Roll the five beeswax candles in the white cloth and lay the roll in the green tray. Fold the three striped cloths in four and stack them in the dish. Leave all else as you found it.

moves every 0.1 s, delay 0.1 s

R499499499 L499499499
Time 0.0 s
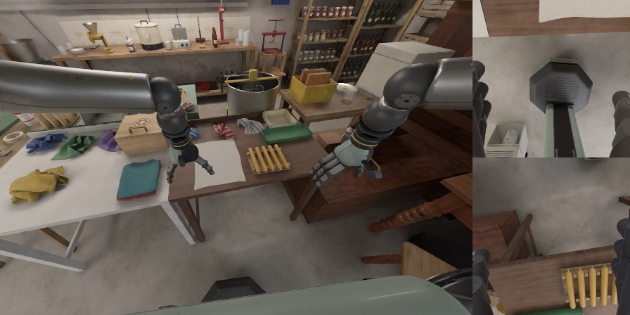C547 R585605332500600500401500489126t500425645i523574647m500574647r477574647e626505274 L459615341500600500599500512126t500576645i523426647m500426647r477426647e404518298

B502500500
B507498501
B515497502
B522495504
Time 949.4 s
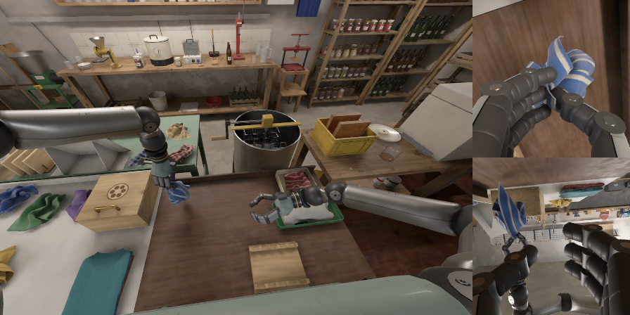C547 R519646321405529489512500401027t500477645i523521646m500522647r477521647e633581279 L432638346499600494518506598000t500508644i523496645m500490647r477494646e390537296

L512481486502495498500
L513481485501495497500e495488493
L512481486501495497500e498482493
L512481486501495498500e497485493
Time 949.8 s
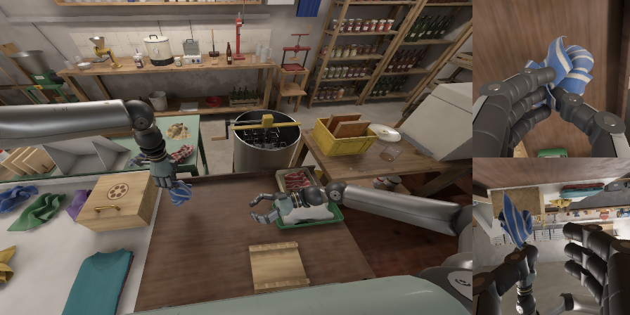C547 R519646321405529489512500401027t500477645i523521646m500522647r477521647e633582279 L438629340504600496511504599000t500508644i523495645m500490647r477494646e388531292

L513481485501495498500
L512482485501496497500
L512481486501496497500
L512481486501495498500
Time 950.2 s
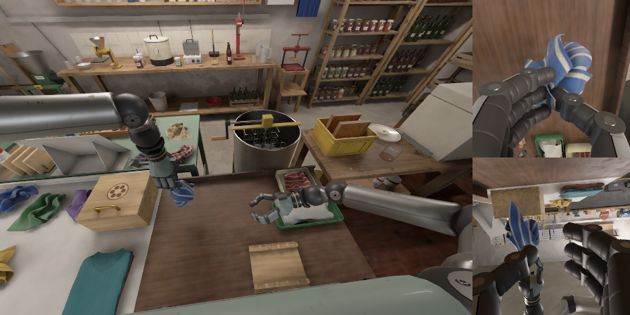C547 R519646321405529489512500401027t500477645i523521646m500522647r477521647e632581279 L443621334508600498504501600000t500508644i523495645m500490647r477494646e385528288

L512482485501495498500
L513482485501496497500
L513483484501496496500
L513485483500496496500
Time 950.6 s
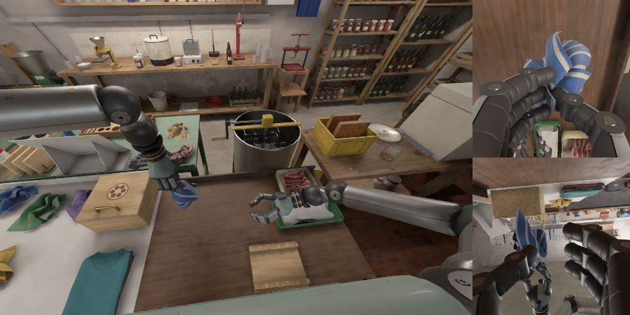C547 R519646321405529489512500401027t500477645i523521646m500522647r477521647e632581279 L449613328511599501497499600000t500508644i523495645m500490647r477494646e383526285

L512485483500496496500
L512485484500496496500
L512487485500497496500
L511488486500498496500e497495494
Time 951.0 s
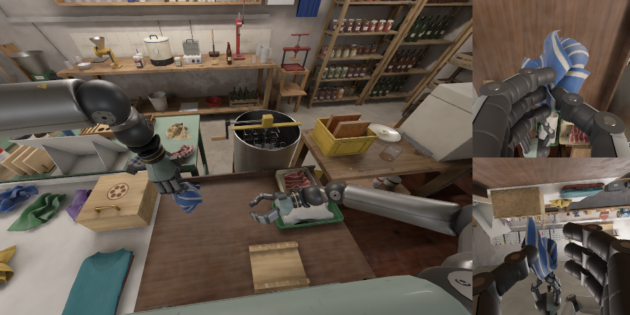C547 R519646321405529489512500401027t500477645i523521646m500522647r477521647e633581279 L455607322517599502490499600000t500508644i523495645m500490647r477494646e380524282

L508491489500498497500
L505494492
L502497496499500499500
hold
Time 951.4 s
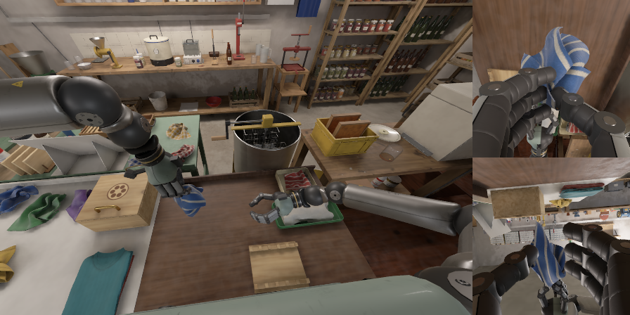C547 R519646321405529489512500401027t500477645i523521646m500522647r477521647e633582280 L459604318520598503488500599000t500508644i523495645m500490647r477494646e380523281

hold
hold
hold
hold
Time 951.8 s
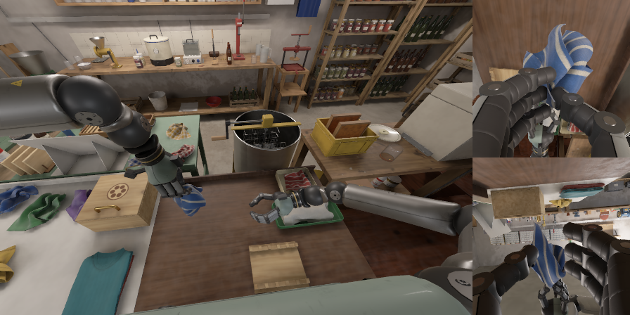C547 R519646321405529489512500401027t500477645i523521646m500522647r477521647e633581279 L459604318521598502488501599000t500508644i523495645m500490647r477494646e380523280

hold
hold
hold
hold
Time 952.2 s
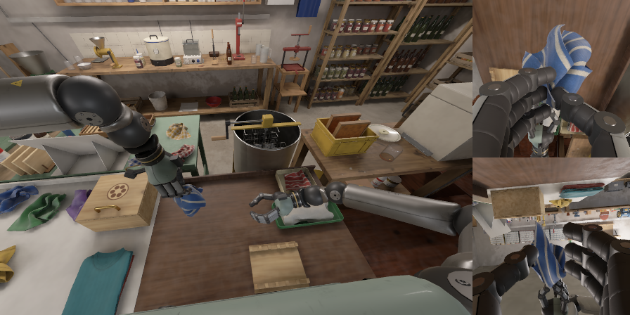C547 R519646321405529489512500401027t500477645i523521646m500522647r477521647e633581279 L459604318521598502488501599000t500508644i523495645m500490647r477494646e380523281

hold
hold
hold
hold
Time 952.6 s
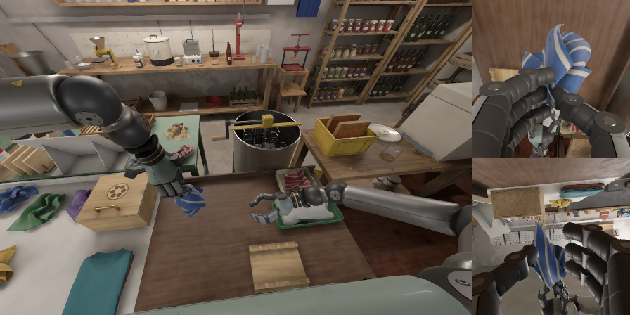C547 R519646321405529489512500401027t500477645i523521646m500522647r477521647e633581279 L459604318521598502488501599000t500508644i523495645m500490647r477494646e380523281

hold
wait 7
R498499499500500501500 L500499499501501500500
R496498499500501501500 L501498499501503500500
R494497499500502502500 L501496499500506500500
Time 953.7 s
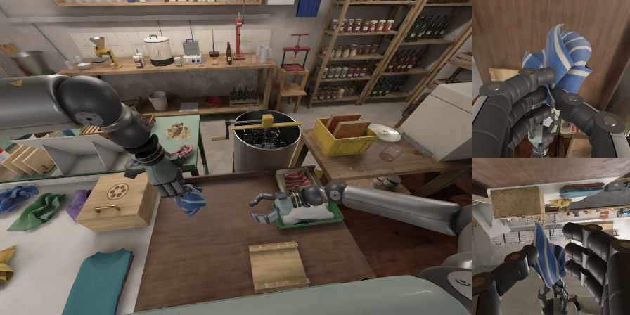C547 R519646321405528489512500401027t500477645i523521646m500522647r477521647e632582279 L459604318521598502489500599000t500508644i523495645m500490647r477494646e380523281

R493497499500502503500 L502496500500508500500
R491497498500502503500 L502495501500509500500
R490496498500503504500 L502495501500510500500
R490496498500503504500 L502495501500511500500
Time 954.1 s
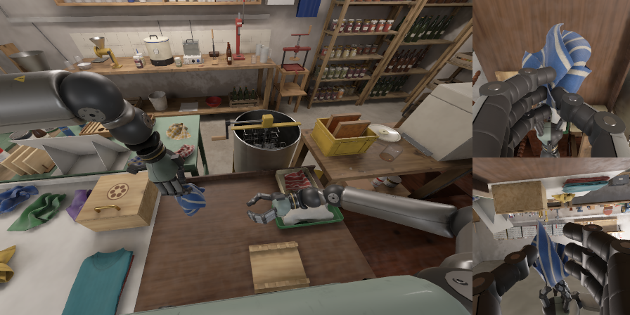C547 R515645321403524492508500400027t500477645i523521646m500522647r477521647e632584279 L460602319521598499502500600000t500508644i523495645m500490647r477494646e382522282

R490496499500502504500 L503495500500511500500
R489496499500502504500 L503494501501511500500
R489497499500503504500 L502495501501511500500
R490497498500503504500 L502495500500511500500
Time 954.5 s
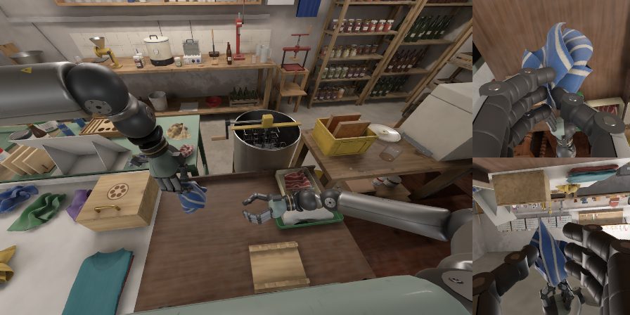C547 R511643321402518495505500400027t500477645i523521646m500522647r477521647e630587278 L461600319520598497519499598000t500508644i523495645m500490647r477494646e384520283

R490497498500503504500 L503495501500511500500
R489497498500503504500 L503495501500511500500
R488497499500503504500 L502495500500511500500e507492503
R488497499501503504500 L502495500500511500500e509487501
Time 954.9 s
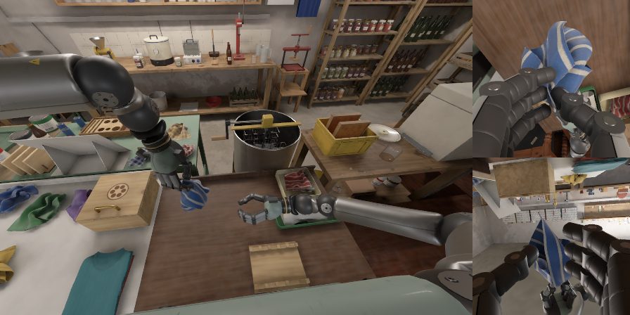C547 R506642321401512500500500400027t500477645i523521646m500522647r477521647e629591278 L462598320519598493535500594000t500508644i523495645m500490647r477494646e387518285

R488498499501503504500 L502495500500511500500e510485500
R488497499500503504500 L502495501500511500500e509488501
R488497499500503505500 L503495501500511500500e509492503
R488498499500502505500 L502496501500511500500e508495504
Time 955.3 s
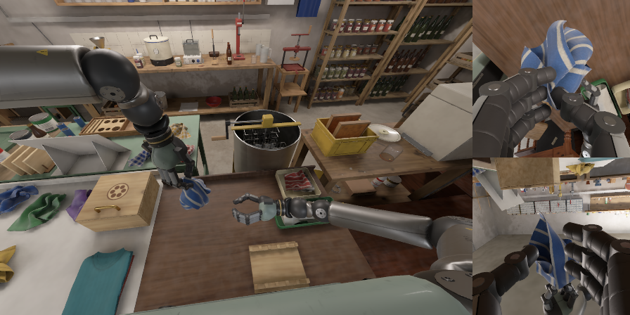C547 R501641321400505504496500400027t500477645i523521646m500522647r477521647e626595277 L464596321518598490551500586000t500508644i523495645m500490647r477494646e391512285

R488498499500502504500 L502496501500511500500e508495504
R489498499501503504500 L502496500500510500500
R490498499501503503500 L502496499500508500500
R493498498500502502500 L501497500500506500500
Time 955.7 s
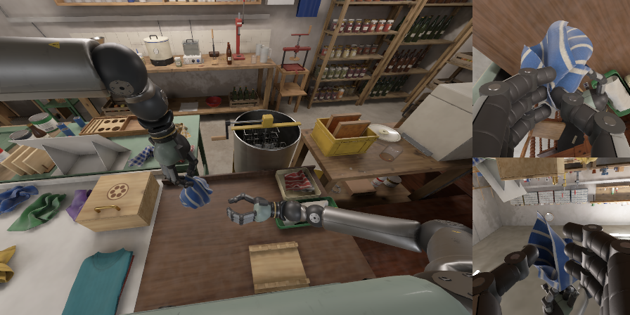C547 R496641321400498508492500400027t500477645i523521646m500522647r477521647e623600277 L465595322516598487564500577000t500508644i523495645m500490647r477494646e394510287

R495498498500501502500 L500498500500504500500
R497499499 L500499499500502500500
hold
hold
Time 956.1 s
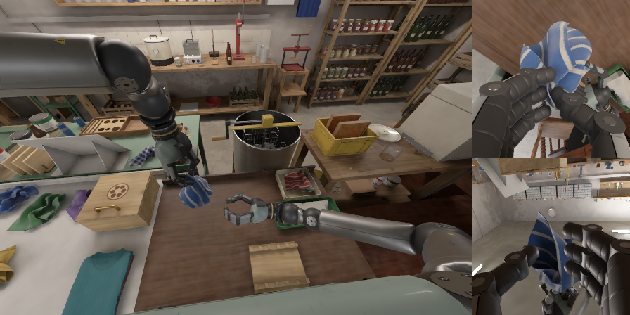C547 R494640321400496509491500400027t500477645i523521646m500522647r477521647e623601277 L465594322515598486568500573000t500508644i523495645m500490647r477494646e395510287

hold
hold
hold
hold
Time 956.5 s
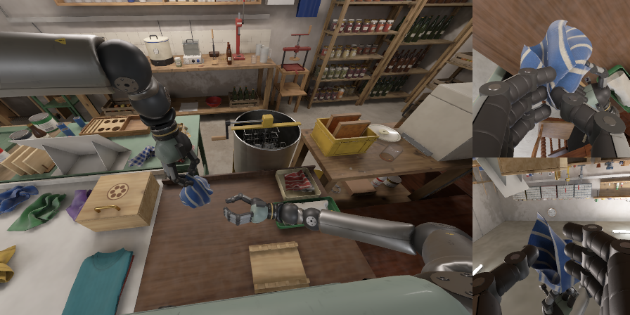C547 R494640321400496509491500400027t500477645i523521646m500522647r477521647e623601277 L465594322515598486568500573000t500508644i523495645m500490647r477494646e395510287

hold
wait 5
R499500499501501501500
R497500499502502501500
R495501499503504502500
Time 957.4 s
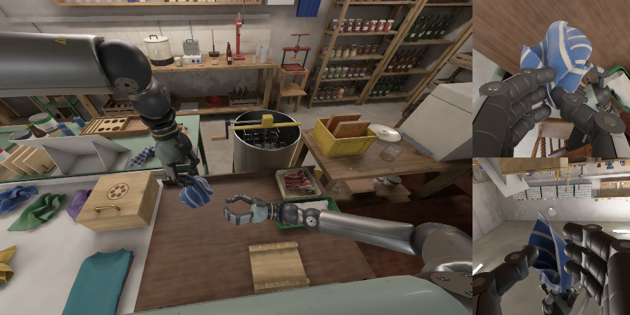C547 R494640321401495510490501401027t500477645i523521646m500522647r477521647e622602276 L465594322515598486568500573000t500508644i523495645m500490647r477494646e395510287

R494502498504506503500
R493502498506507503500
R492502498506507503500
R491502499506507504500
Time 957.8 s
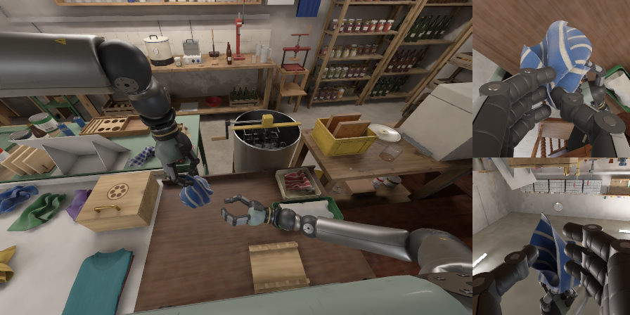C547 R491641322402490518481507402027t500477645i523521646m500522647r477521647e619607274 L465594322515598486568500573000t500508644i523495645m500490647r477494646e395510287

R491503499507508504500
R491503498507508504500
R491503498506508504500
R491502498506508504500
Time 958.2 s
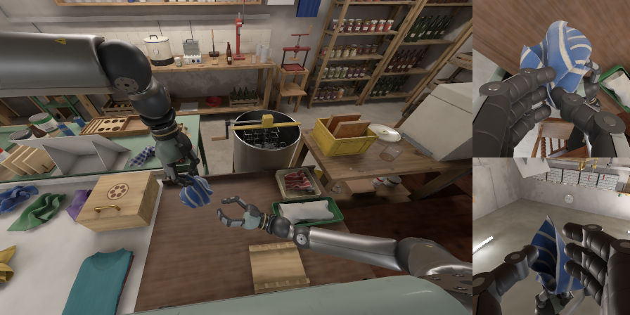C547 R488643322406482528469515406027t500477645i523521646m500522647r477521647e614614270 L465594322515598486568500573000t500508644i523495645m500490647r477494646e395510287

R491502499506507504500
R489501500506507504500
R488500502504506503500
R488498503502503501500
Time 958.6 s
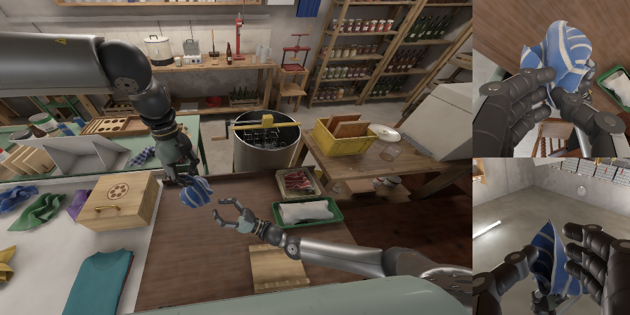C547 R484643322411474536458521412027t500477645i523521646m500522647r477521647e607620267 L465594322515598486568500573000t500508644i523495645m500490647r477494646e395510287

R489497503501501500500
R488496503
R489496503e492502509
R490496503
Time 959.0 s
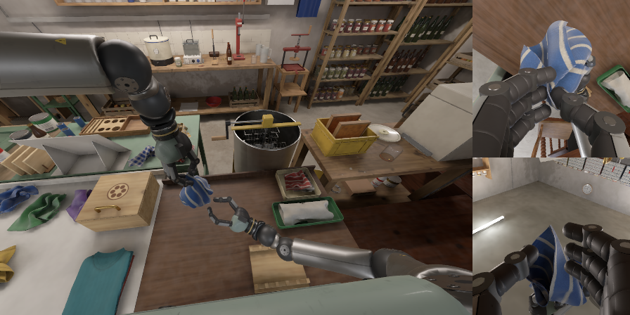C547 R478642324412472538456521413027t500477645i523521646m500522647r477521647e604622269 L465594322515598486568500573000t500508644i523495645m500490647r477494646e395510287

R491496503
R494497502
R496498501
hold
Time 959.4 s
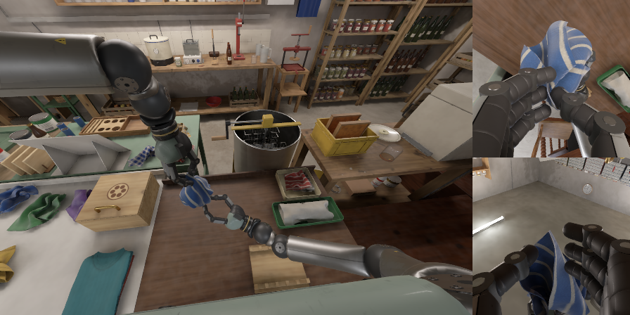C547 R475641326412473538456521413027t500477645i523521646m500522647r477521647e602623271 L465594322515598486568500573000t500508644i523495645m500490647r477494646e395510287

hold
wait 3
R501499499
hold
hold
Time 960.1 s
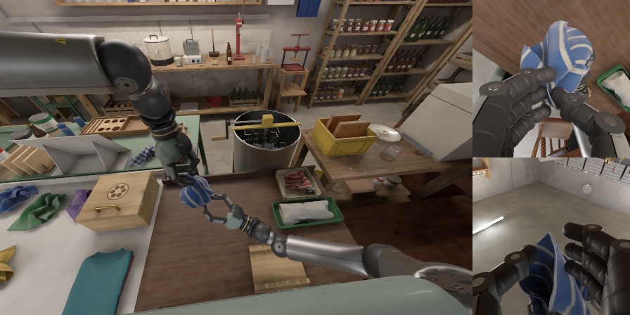C547 R475641326412473538456521413027t500477645i523521646m500522647r477521647e602623271 L465594322515598486568500573000t500508644i523495645m500490647r477494646e395510287

hold
R497498500t500501500i500499500m500498500r500499500
R495498501t500502500m500497500r500497500
R494498501i500500501m500499499r500498499
R495498500t500506499i500498500m500497499r500496499
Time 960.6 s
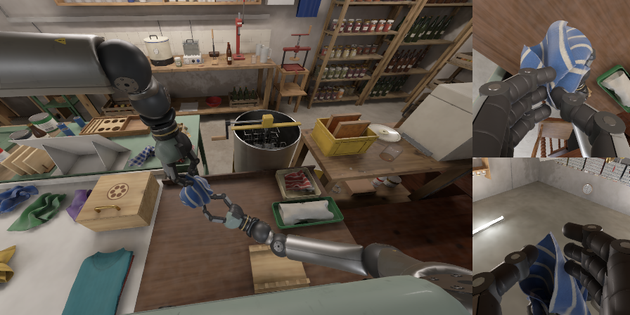C547 R474641326412473538456521413024t500478645i523520646m500520647r477520647e600623271 L465594322515598486568500573000t500508644i523495645m500490647r477494646e395510287

Rt500502500i500499500m500498500r500498500
Rt500502499i500498499m500499500r500499500
Rt500506498i500496499m500497499r500497499
Rt500501500i500499500m500499500r500499500
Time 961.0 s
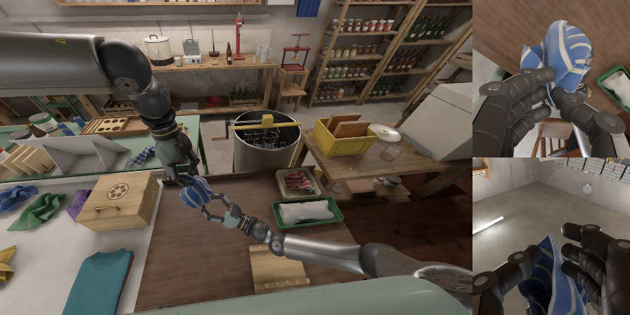C547 R473640326412473538456521413020t500481645i523519646m500518647r477517647e600623271 L465594322515598486568500573000t500508644i523495645m500490647r477494646e395510287

Rt500502500i500496500m500497500r500497500
Rt500503499i500498500m500498500r500498500
Rt500500501i500499500m500499500r500499500
hold
Rt500504499i500498499m500497499r500497499
Rt500500501i500499500m500499500r500499500
Rt500503500i500496500m500496500r500496500
Rt500503501i500497501
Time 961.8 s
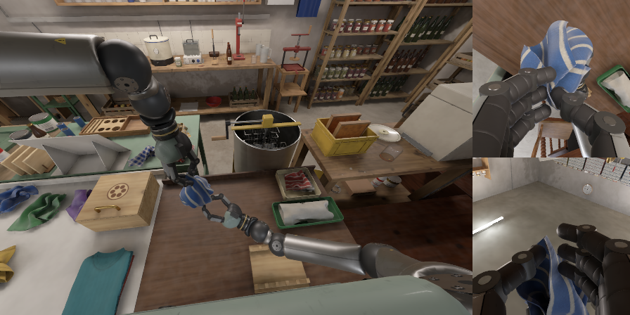C547 R473640326412473538456521413012t500485645i523515646m500514646r477513646e600623271 L465594322515598486568500573000t500508644i523495645m500490647r477494646e395510287

Rt500504500i500496500m500496500r500496500
Rt500505500i500496500m500496500r500496500
Rt500505500i500495500m500496500r500496500
Rt500505500m500496500r500496500
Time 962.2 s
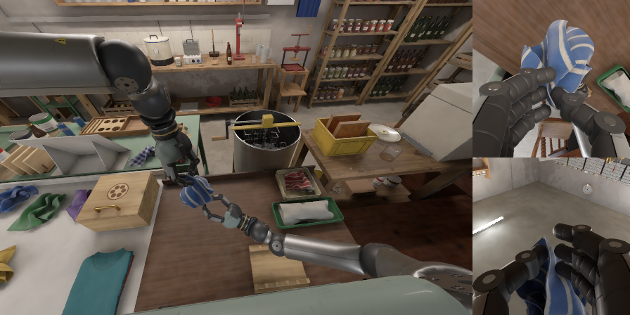C547 R473640326412473538456521413003t500490645i523510646m500510646r477509646e600623271 L465594322515598486568500573000t500508644i523495645m500490647r477494646e395510287

Rt500505500i500495500m500496500r500496500
Rt500505500i500495500m500495500r500496500
Rt500506500i500495500m500494500r500496500
Rt500505499i500495500m500496499r500495500
